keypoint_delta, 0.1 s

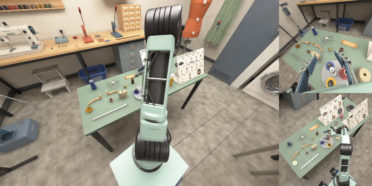R -12 457 643, -69 68 24, 34 1 94, 73. Base. Camera 704, 0 74 67, 100 0 0

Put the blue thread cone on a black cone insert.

R448494502500500503502500502 B500500500
